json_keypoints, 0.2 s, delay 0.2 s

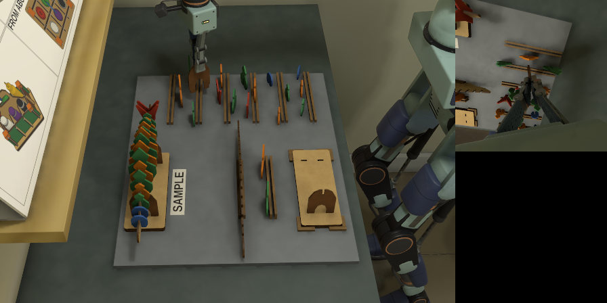R 626 -95 126, 1 -1 -100, 36 -93 1, 3. Base. Camera 672 1150 1097, -6 -69 -72, -99 10 -1
{"arm": {"points": [625.1, -94.0, 246.5, 622.0, -84.1, 126.4, 630.5, -105.9, 126.6]}, "base": [0.0, 0.0, 0.000]}

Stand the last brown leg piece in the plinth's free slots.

{"arm": {"points": [585.4, -50.9, 308.0, 583.3, -41.9, 187.9, 588.7, -61.2, 188.1]}}
